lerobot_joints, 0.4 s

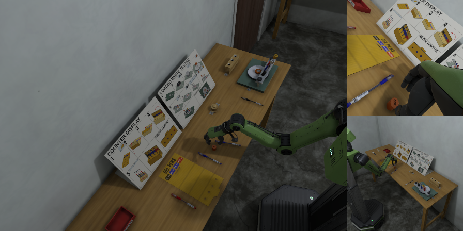R joints 27 -2 96 -86 -3, 605 -137 77, 0 0 -100, 100 6 0, 40, tips 15 19 125, 23 74 126, 6 74 125, -10 40 66. Torso joints 689. Base. Camera 508 559 1294, 24 -55 -80, -96 -26 -11
{"j1.pos": 26.6, "j2.pos": -2.1, "j3.pos": 96.5, "j4.pos": -86.2, "j5.pos": -3.0, "grip.pos": 41, "thumb_x.pos": 15.3, "thumb_y.pos": 19.5, "thumb_z.pos": 124.6, "index_x.pos": 23.5, "index_y.pos": 74.2, "index_z.pos": 125.7, "middle_x.pos": 6.4, "middle_y.pos": 74.2, "middle_z.pos": 125.1, "ring_x.pos": -9.8, "ring_y.pos": 40.0, "ring_z.pos": 66.2, "t1.pos": 689.4, "forward.pos": 0.0, "left.pos": 0.0, "turn_left.pos": 0.0}

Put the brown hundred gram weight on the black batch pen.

{"j1.pos": 23.7, "j2.pos": -2.0, "j3.pos": 92.6, "j4.pos": -79.4, "j5.pos": -2.7, "grip.pos": 42, "thumb_x.pos": 15.4, "thumb_y.pos": 19.2, "thumb_z.pos": 124.6, "index_x.pos": 23.3, "index_y.pos": 74.7, "index_z.pos": 125.6, "middle_x.pos": 6.4, "middle_y.pos": 74.1, "middle_z.pos": 125.1, "ring_x.pos": -9.9, "ring_y.pos": 40.8, "ring_z.pos": 65.7, "t1.pos": 689.4, "forward.pos": 0.0, "left.pos": 0.0, "turn_left.pos": 0.0}
